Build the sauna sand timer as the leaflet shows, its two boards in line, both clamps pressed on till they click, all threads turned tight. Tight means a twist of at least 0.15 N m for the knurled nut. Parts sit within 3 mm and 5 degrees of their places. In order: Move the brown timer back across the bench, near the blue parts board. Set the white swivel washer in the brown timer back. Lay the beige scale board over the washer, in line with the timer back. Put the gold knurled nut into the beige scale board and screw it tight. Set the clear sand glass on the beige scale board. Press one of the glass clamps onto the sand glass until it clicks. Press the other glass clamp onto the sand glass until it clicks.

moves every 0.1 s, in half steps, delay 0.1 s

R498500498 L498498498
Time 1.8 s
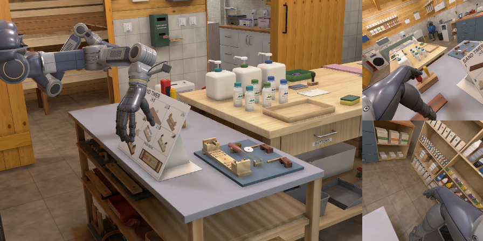C518 R464609563517598504448512415096t515488623i521606624m504606625r487607622l472604602e417564643 L419593759524595478404518478096t515512623i521394624m504394625r487393622l472396602e336611752

R498498496
R499496490498500498500
R501494480494498496500
R502490468490498495500e504492496
R506486456487496491500e504488494
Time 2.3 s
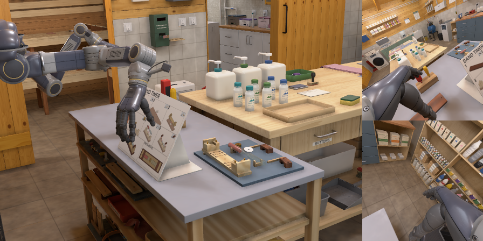C518 R465609561518598502449511415096t515488623i521606624m504606625r487607622l472604602e418564643 L419593759523595477404518478096t515512623i521394624m504394625r487393622l472396602e336611752

R507480444483494489500e507490490
R506474432479494489500e509490487
R506470426475494489500e509488483
R504462420471492488500e507486488
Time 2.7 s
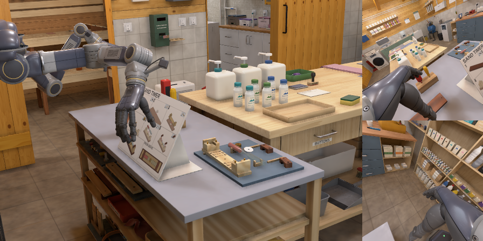C518 R467604549525596490453504412096t515488623i521606624m504606625r487607622l472604602e419561640 L419593759523595477404518478096t515512623i521394624m504394625r487393622l472396602e336611752

R501456416467490486500e509486483
R499450412465490488500e511486479
R497444412463488490500e509484481
R495438414461488490500e509480479
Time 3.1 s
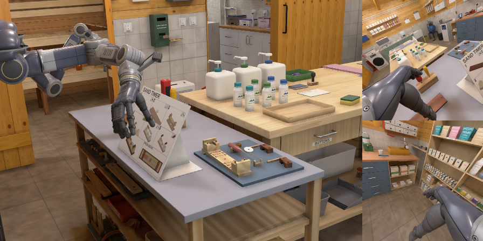C518 R468595529535589471459487410096t515488623i521606624m504606625r487607622l472604602e421557637 L418593759523595477404518478096t515512623i521394624m504394625r487393622l472396602e336611752

R494434420459486490500e509484479
R492432426458484492500e509484477
R488432437458484494500e509484475
R489432447460482496500
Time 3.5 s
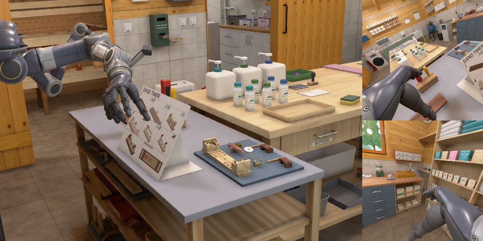C518 R468580511545574450467462414096t515488623i521606624m504606625r487607622l472604602e423552631 L419593759524595477404518478096t515512623i521394624m504394625r487393622l472396602e336611752

R489432455460480498500
R490436464460480498500
R493440476462480500500
R493446484466480502500
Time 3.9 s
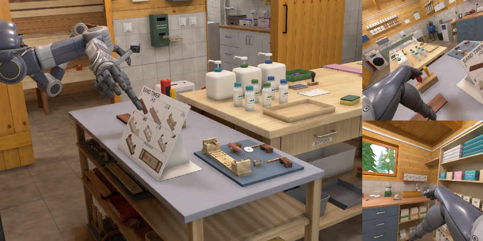C518 R466565500554556437478437425096t515488623i521606624m504606625r487607622l472604602e425547626 L419593759523595477404518478096t515512623i521394624m504394625r487393622l472396602e336611752

R494452492468480500500
R494458500470480500500e505496482
R494464504472482502500e503492482
R494470508476482501500e501488482
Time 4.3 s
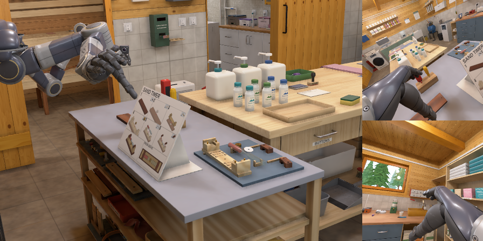C518 R466554498563541434489420441096t515488623i521606624m504606625r487607622l472604602e426543621 L419593759523595477404518478096t515512623i521394624m504394625r487393622l472396602e336611752

R497476510480484501500e501490486
R497480510482486503500e501492488
R495484510486488503500e499492490
R497488510490490501500e500494492
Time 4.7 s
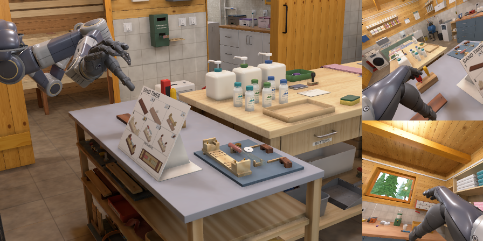C518 R466548501570531436498411454096t515488623i521606624m504606625r487607622l472604602e426540617 L419593759523595477404518478096t515512623i521394624m504394625r487393622l472396602e336611752

R496490508492492500500e500494494
Re500498496
hold
R498498500500500498500
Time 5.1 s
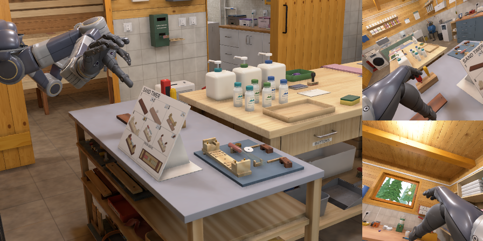C518 R465546502574528438501409459096t515488623i521606624m504606625r487607622l472604602e426539616 L419593759523595477404518478096t515512623i521394624m504394625r487393622l472396602e336611752

hold
hold
hold
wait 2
R494498498
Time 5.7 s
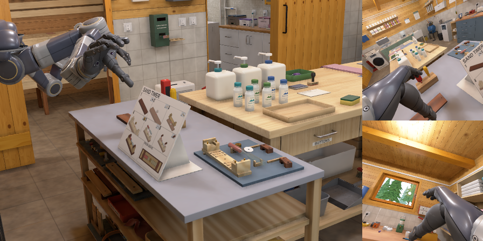C518 R465546502574527438500409460096t515488623i521606624m504606625r487607622l472604602e426539616 L419593759523595478404518478096t515512623i521394624m504394625r487393622l472396602e336611752

hold
hold
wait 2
Li501500500r500505501
Lm501500500r500528499l501515506
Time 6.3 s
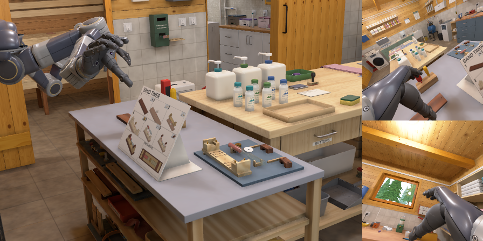C518 R465545502574527438500409459096t515488623i521606624m504606625r487607622l472604602e426539616 L419593759523595477404518478096t515512623i521394624m504394625r487393622l472396602e336611752

Li502500500m502500500r501560478l505546502
Lr502559452l507563478
Lr504535447l506548454
Lr502508466l504519457
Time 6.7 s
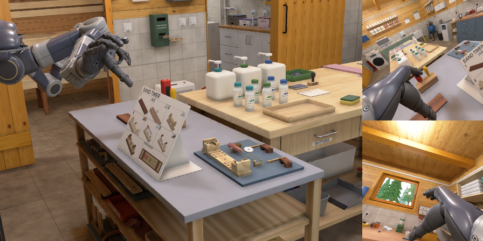C518 R465545502574527438500409459096t515488623i521606624m504606625r487607622l472604602e426539616 L419593759523595477404518478096t515512623i523395624m506394625r490458588l477453595e336611752

Ll500500479
Ll501500496
L498504502t500498500i500504501m500501500r500500499l500500497
L500518508500498502500t500483504i500511503m500509501r500500498l501500497
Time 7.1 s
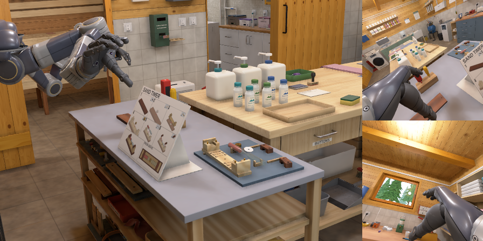C518 R465545502574527438500409459096t515488623i521606624m504606625r487607622l472604602e426539616 L419593759524595478404518478096t515512623i523395624m506394625r490460567l479462563e336611752

L503538516500496502500t500496501i500504501m500503500r500500499
L507558524498494504500i501499500m500502500
L510574530498490506500t500506499
L512584533498490506500
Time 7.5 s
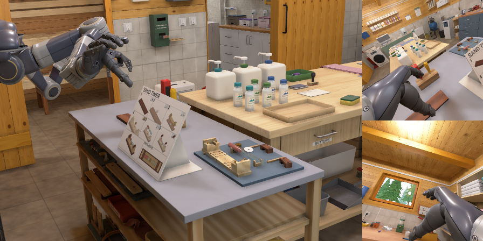C518 R465546502574528438500409459096t515488623i521606624m504606625r487607622l472604602e426539616 L420604763522595477405515474093t515506625i524399626m506398626r490460565l479461560e335614749

L512590535498490506500
L512590535498490506500
L512590535498488506500
L510590536498488506500e493510486
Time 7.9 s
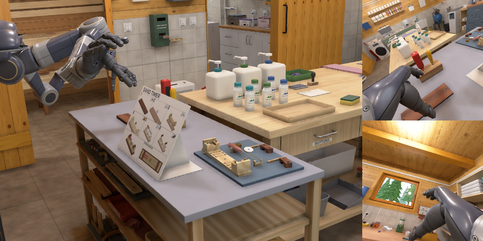C518 R465546502574528438500409459096t515488623i521606624m504606625r487607622l472604602e426539616 L423624771518596477406510466095t515508624i524398626m506398626r490460566l479461560e333620744

L510590534500490506500
L510590536500490506500
L512586533498490506500
L510580530498490506500
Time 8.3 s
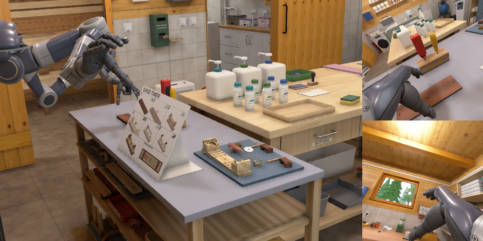C518 R465546502574527438500409459096t515488623i521606624m504606625r487607622l472604602e426539616 L426644779515596477409505459095t515508624i524398626m506398626r490460566l479461560e332621741

L507570524500490504500
L505556518500492504500
L503544512
L502534506500496502500
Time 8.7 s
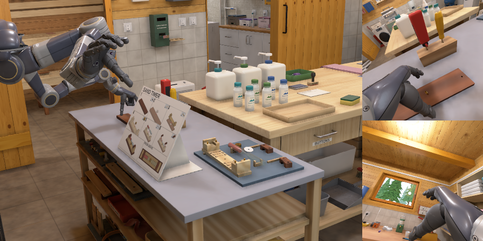C518 R465546502574528438500409459096t515488623i521606624m504606625r487607622l472604602e426539616 L428659784513597477412500453095t515508624i524398626m506398626r490460566l479461560e334621740

L500526502
L498518502
L498512500
hold
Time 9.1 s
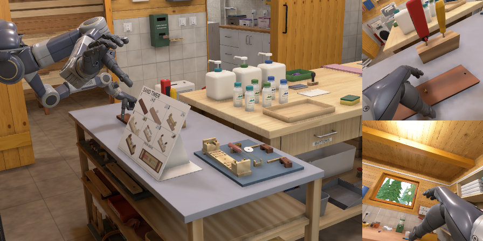C518 R465546502574527438500409459096t515488623i521606624m504606625r487607622l472604602e426539616 L428665785512597477412500452095t515508624i524398626m506398626r490460566l479461560e335621740

hold
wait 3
L496498498
hold
hold
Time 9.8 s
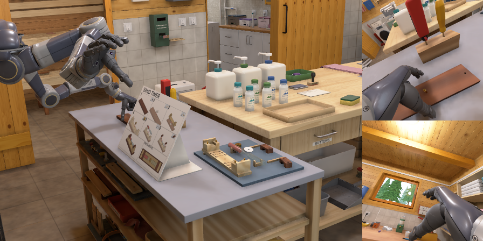C518 R465545502574527438500409459096t515488623i521606624m504606625r487607622l472604602e426539616 L428665785512597477412500452095t515508624i524398626m506398626r490460566l479461560e335622739

L498498500
hold
Lt500497500i500501500m500502500
L498504500t500494500i500503500m500504500
L498512500i500504500m500504500
L498518500t500495500i500504500m500504500
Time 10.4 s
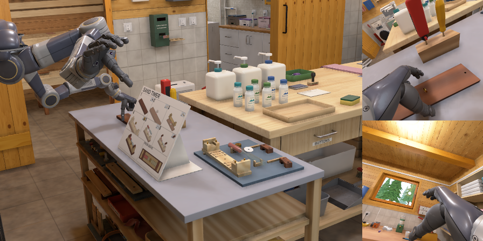C518 R465546502574527438500409459096t515488623i521606624m504606625r487607622l472604602e426539616 L428666785512597477412500452088t515504624i524400626m506401626r490460566l479461560e335622739

L500518500t500495500i500504500m500504500
L500518500t500494500i500504500m500505500
L498516500t500495500i500503500m501505500
L498512500t500495500i500503500m501505500
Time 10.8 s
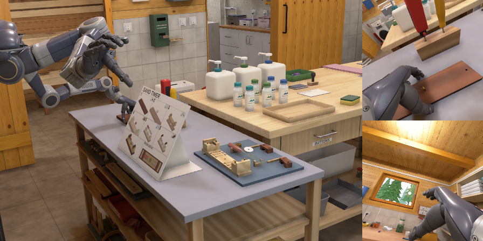C518 R465546502574527438500409459096t515488623i521606624m504606625r487607622l472604602e426539616 L428670785512597477412500452077t515498624i524406626m506406625r490460566l479461560e336622739

Lt500495500i500503500m500505500
Lt500499500i500503500m500505500
Lt500501500i500503500m500505500
Li500503500m500505500
Li500503500m500505500
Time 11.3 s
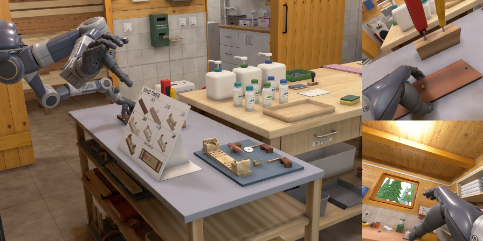C518 R465546502574527438500409459096t515488623i521606624m504606625r487607622l472604602e426539616 L428671785513597477412500452070t515495624i524410626m507411625r490460566l479461560e336622739

Li500503500m499500500
Li500504500
hold
Lt500493500i500501500m500503500
Lt501485500i499504500m500507500r500500498l500500498
Lt501477499i499508500m500511499r500500497
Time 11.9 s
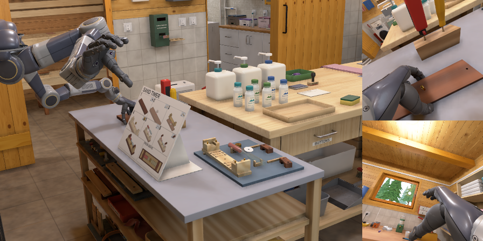C518 R465546502574528438500409459096t515488623i521606624m504606625r487607622l472604602e426539616 L428671785513597477412500452069t515496624i524413626m506411625r490460566l479461560e336622739

Lt501480499i499510500m499511499l501500497
Lt501480498i499512499m499512498r500500497
Lr500500497l501499497
Lm500512499
Lr500500497l500500498
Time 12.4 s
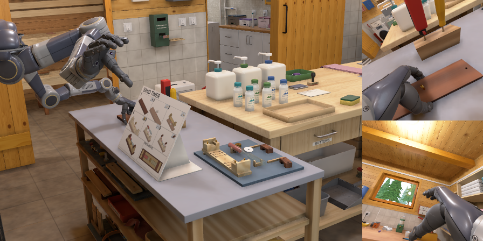C518 R465546502574528438500409459096t515488623i521606624m504606625r487607622l472604602e426539616 L428671785513597477412500452065t515493624i523413625m506413625r490460561l479460555e336622739

Ll500500498
L498490498r500499497l500500498
L498474498
L500448500t501479499l500499498e497492512
L500426498e497490516
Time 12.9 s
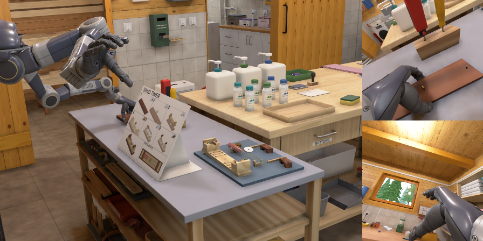C518 R465546502574527438500409460096t515488623i521606624m504606625r487607622l472604602e426539616 L428669785512597477412500452065t515494624i523414625m507414625r491459558l479460553e336622739

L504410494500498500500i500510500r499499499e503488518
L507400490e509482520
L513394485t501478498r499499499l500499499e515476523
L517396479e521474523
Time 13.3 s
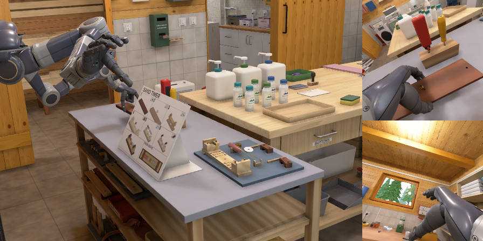C518 R465545502574527438500409460096t515488623i521606624m504606625r487607622l472604602e426539616 L429651784513597478413500451065t515494625i524414625m507414625r490458557l479459551e335620742

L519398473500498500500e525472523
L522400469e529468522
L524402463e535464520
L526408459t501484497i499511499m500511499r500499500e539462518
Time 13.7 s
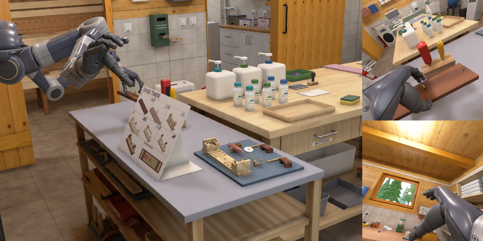C518 R465545502574527438500409460096t515488623i521606624m504606625r487607622l472604602e426539616 L434628778513597478413500450043t516480624i524421625m506421624r490458556l478458551e340614747

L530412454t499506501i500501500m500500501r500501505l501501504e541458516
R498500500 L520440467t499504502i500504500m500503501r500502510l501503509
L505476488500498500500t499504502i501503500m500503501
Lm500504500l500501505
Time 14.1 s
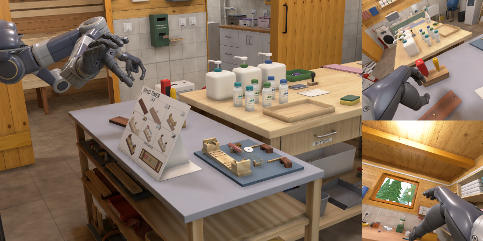C518 R465546502574527438500409459096t515488623i521606624m504606625r487607622l472604602e426539616 L440611769513597478413500450033t515475623i523427625m506427625r490459561l479460555e348606751

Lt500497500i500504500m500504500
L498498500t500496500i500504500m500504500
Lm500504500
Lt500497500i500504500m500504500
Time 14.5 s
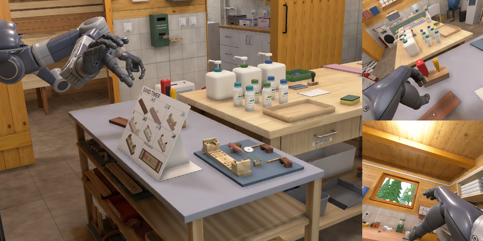C518 R465546502574527438500409459096t515488623i521606624m504606625r487607622l472604602e426539616 L440610769513597478414500449025t515472624i524432625m506432625r490460566l478461560e348606751

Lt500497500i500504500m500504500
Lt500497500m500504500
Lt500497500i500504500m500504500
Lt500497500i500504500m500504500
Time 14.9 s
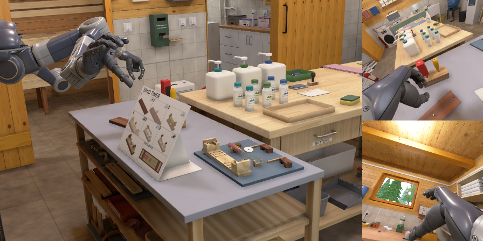C518 R465546502574528438500409459096t515488623i521606624m504606625r487607622l472604602e426539616 L440610769513597478414500449016t515468624i524437625m506437625r490460566l478461560e348606751

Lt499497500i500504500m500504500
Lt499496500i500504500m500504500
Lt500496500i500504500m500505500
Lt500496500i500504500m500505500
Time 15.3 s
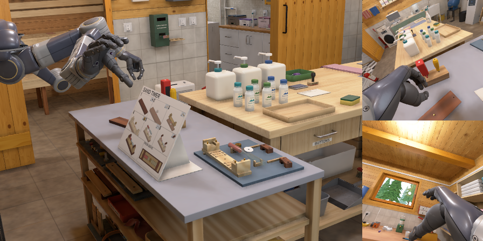C518 R465546502574527438500409459096t515488623i521606624m504606625r487607622l472604602e426539616 L440610769513597478414500449008t515465624i524442625m506442625r490460566l478461560e348606751

Lt500496500i500504500m500505500
L496502500t500505500i500495500m500494500
L492514500502498500500t500515500i500485500m500484500
L488532503502496502500t500523500i500477500m500477500
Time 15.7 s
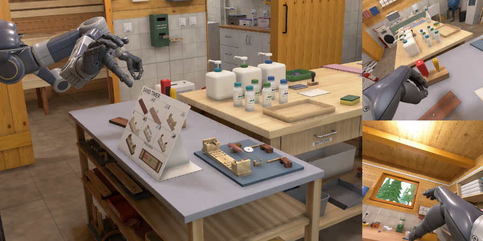C518 R465546502574527438500409459096t515488623i521606624m504606625r487607622l472604602e426539616 L440611769513597478414500449001t515461624i524445625m506446625r490460566l478461560e348606751

L484556503502492502500t500527500i500474500m500474500
L480574505504490502500t500527500i500473500m500473500
L476588505504490504500t500526500i500477501m500474500
L474594507504488504500
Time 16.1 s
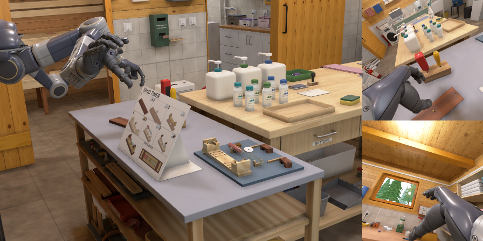C518 R465546502574528438500409459096t515488623i521606624m504606625r487607622l472604602e426539616 L437622770513597481417500445061t515491625i524415626m506415625r490460566l478461560e344613747

L474596505506486504500t500509499i500492499
L474594505506488504500e468534468
L476590505504488504500
L478584505504488504500
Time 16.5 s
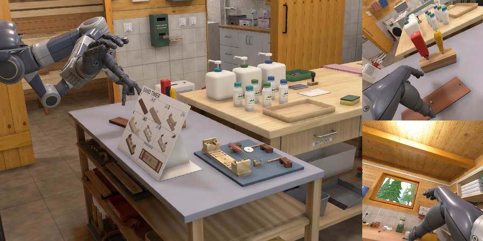C518 R465546502574528438500409459096t515488623i521606624m504606625r487607622l472604602e426539616 L431644772511598486422500437093t515508624i524401626m506399625r490460566l478461560e336622739

L482568505504492502500
L488552503504494502500
L490540503502494502500
L494530500
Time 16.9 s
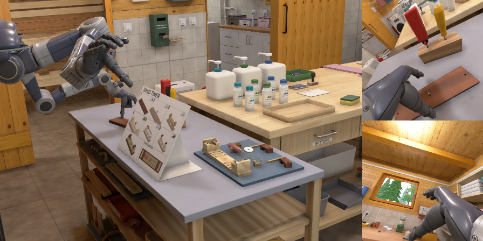C518 R465546502574528438500409459096t515488623i521606624m504606625r487607622l472604602e426539616 L428659773510599489427500432093t515508624i524402627m506398625r490460566l478461560e332627732

L496522500502498500500
L498516500
L498508498500500500500
hold
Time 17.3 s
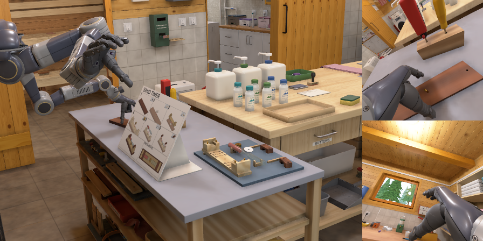C518 R465546502574528438500409459096t515488623i521606624m504606625r487607622l472604602e426539616 L427665773510599490428500431093t515508624i524402627m506398625r490460566l478461560e331628731

L498498500
hold
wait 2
L498506500t500494500i500499499m500505500
L498514500i500499499
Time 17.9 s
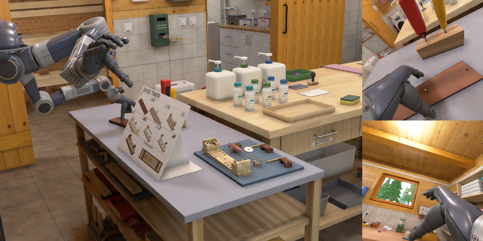C518 R465546502574528438500409459096t515488623i521606624m504606625r487607622l472604602e426539616 L427665773510599490428500431093t515508624i524402627m506398625r490460566l478461560e331628731

L498518498t500495500i500498499m500505500
L498518500t500495500i500496498m500505500
L498516500t500494500m500505500
L498516500i500493498m500505500
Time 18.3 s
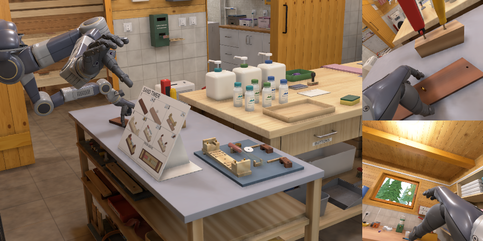C518 R465546502574528438500409459096t515488623i521606624m504606625r487607622l472604602e426539616 L427670773510599490428500431080t515501624i523405627m506405625r490460566l478461560e331628730

Lt500495500i501491498m500505500
Lt500495500m500505500
Lt500499500m500505500
Lm500505500
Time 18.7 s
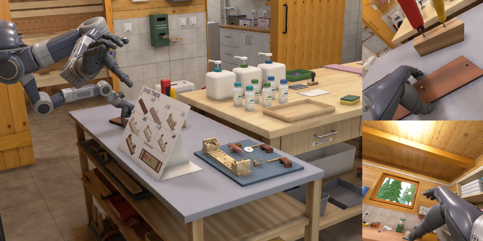C518 R465546502574528438500409459096t515488623i521606624m504606625r487607622l472604602e426539616 L427671773510599490428500431076t515495624i524397625m506411625r490460566l478461560e331628729

Lt500495500i500502501m500502500
Lt501484500i499508502m500506499r500500498l501499498
Lt501474498i499513503m500510498r500500497
Lt501473497i499512502m500513498l501500497
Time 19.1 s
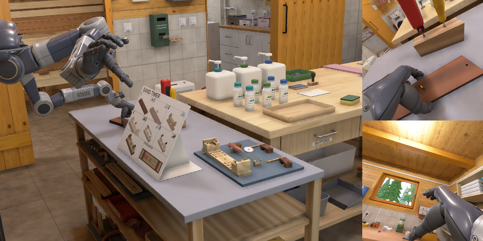C518 R465546502574528438500409459096t515488623i521606624m504606625r487607622l472604602e426539616 L427671773510599490428500431070t515492624i523403627m506412625r490460565l479461559e331628729

Li500506501m500517498r500500497l501500497
Li500504500m500517497r500500497
Lt500482498i500503500m500513498r500500498l500500499
Lt500494500i500501500m500504500r500500501l500500501
Lt500501500i500499500m500499500
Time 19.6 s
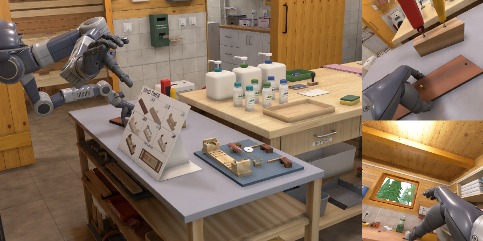C518 R465546502574528438500409459096t515488623i521606624m504606625r487607622l472604602e426539616 L427671773510599490428500431066t516491625i523409628m507412625r490460561l479461555e331628729

Lt500501500i500497499m500497500
Lt500501500m500496500r500500501
hold
Lm500499500
hold
Li500496499
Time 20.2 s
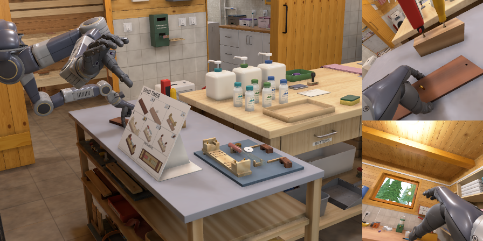C518 R465546502574528438500409459096t515488623i521606624m504606625r487607622l472604602e426539616 L427671773510599490428500431071t515495625i523409628m507408625r490460563l479460557e331628729

Li500495499
hold
Lt500501500i501486496m500504500r500500503l500500503
Li501488497m500505500
Lm500505500
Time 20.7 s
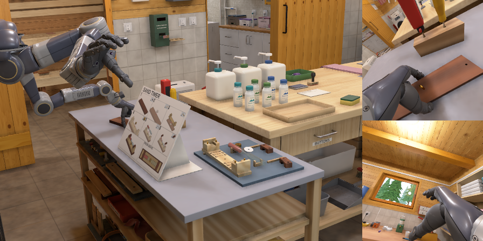C518 R465546502574528438500409459096t515488623i521606624m504606625r487607622l472604602e426539616 L427671773510599490428500431074t515495625i523402627m507410625r490460565l479461558e331628729

Li500496499m499500500
Lt500491500i500503501m500504500r500500499l500500499
Lt500482499i500509502m500508499r500500497l500500497
Lt501476498i499512503m500511499
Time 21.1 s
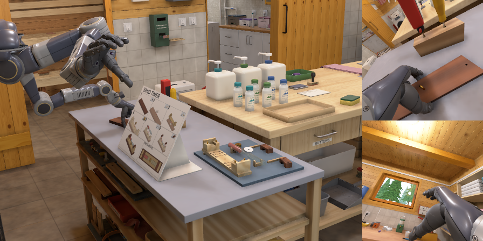C518 R465546502574528438500409459096t515488623i521606624m504606625r487607622l472604602e426539616 L427671773510599490428500431073t515493625i524398626m506412625r490460565l479461559e331628729

Lt501479498m500512498r500500497l501499497
Lt501479498i500507501m500516498r500500497l501499498
Lm500518497l501499498
Lt500480497i500505500r500500497l500500498
